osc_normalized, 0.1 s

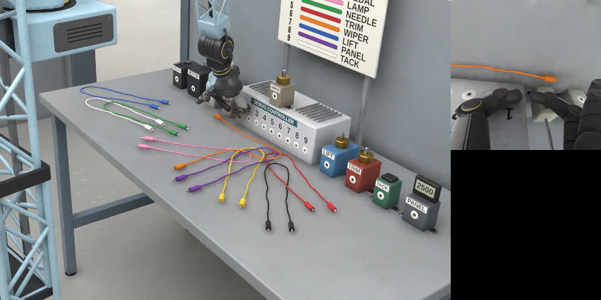R 811 130 45, 41 9 -91, -2 100 9, 12, tips 0 -19 158, 30 123 158, 0 17 160, -30 125 157. Camera -596 -1159 866, 65 61 -45, 70 -72 4

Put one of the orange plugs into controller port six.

[0.011, 0.006, -0.063, 0.000, 0.000, 0.000, 0.83, 0.000, 0.000, 0.000, 0.000, 0.000, 0.000, 0.000, 0.000, 0.000, 0.000, 0.000, 0.000]
